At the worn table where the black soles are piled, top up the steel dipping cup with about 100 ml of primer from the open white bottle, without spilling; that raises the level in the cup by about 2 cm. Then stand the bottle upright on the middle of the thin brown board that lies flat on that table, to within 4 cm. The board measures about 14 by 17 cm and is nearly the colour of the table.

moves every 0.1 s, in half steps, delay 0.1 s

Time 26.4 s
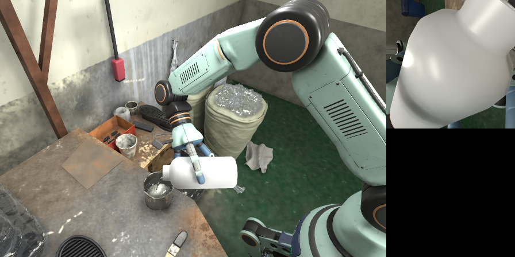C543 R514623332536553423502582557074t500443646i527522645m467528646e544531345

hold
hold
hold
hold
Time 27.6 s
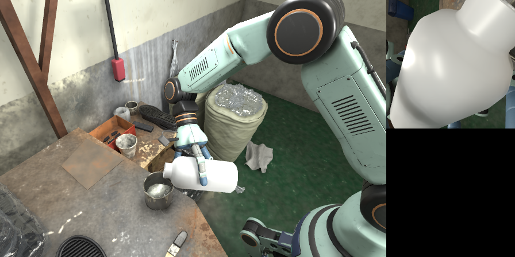C543 R514624332523559423483581557074t500443646i527522645m467528646e549526345

R492470501499500537500
R492468501499500537500
R492466501499500537500
R488462502498502535500
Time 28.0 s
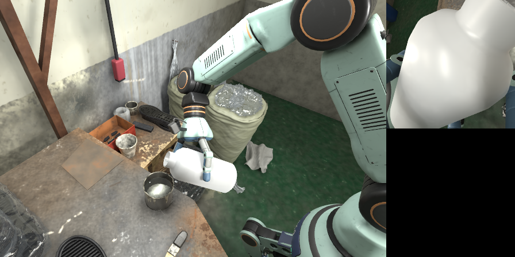C543 R511619332505562422461573556074t500443646i527522645m467528646e556518342

R485458505498504535500
R477460508500504535500
R470464512500506535500
R458468516498508535500
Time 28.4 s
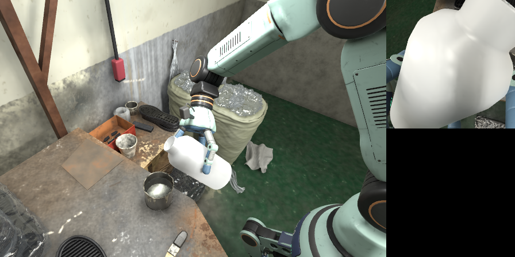C543 R507610333487561422444561556074t500443646i527522645m467528646e562512340

R448472518500508535500
R439476522500510535500
R431482523500514535500
R422488527502516534500
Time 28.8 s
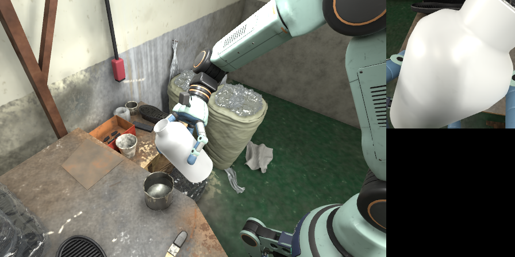C543 R496604337467554423434544560074t500443646i527522645m467528646e563512340

R416490528504516534500
R410496529504516532500
R404502530505516529500
R400506533505518529500
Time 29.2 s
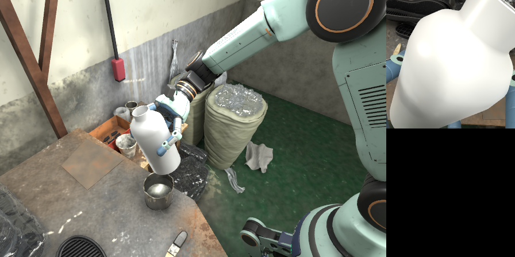C543 R477602343446545429432526568073t500443646i526522644m467527646e559516343

R402510532505518528500
R402514530506518523500
R402520530506516521500
R404526530506516519500
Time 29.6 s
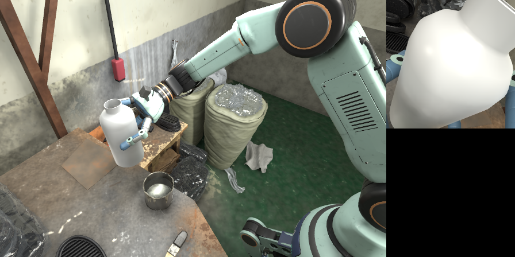C543 R455603350430535438437509577073t500443646i526522644m467527646e550525347

R406534530505516515500
R413540526503514507500
R425544522501510504500
R442548517500506502500
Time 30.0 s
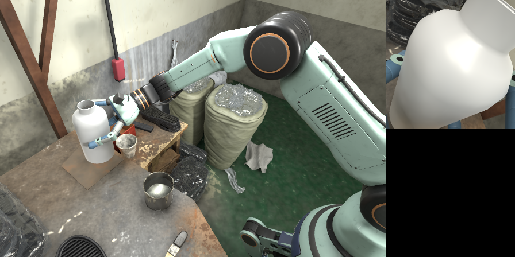C543 R434610356421529447444500583073t500443646i526522644m468527646e540539350

R457550512500504500500i490485496
R475544507
R487538505
R494528503
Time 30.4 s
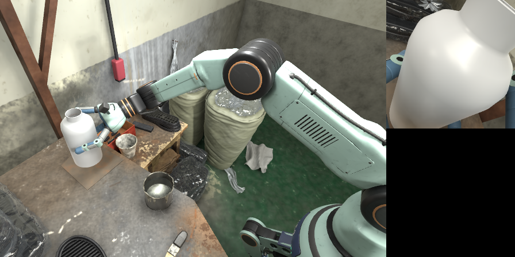C543 R424620360419529449447499585073t500443646i526522644m468527646e534552352

R498516500
R502508500
hold
hold
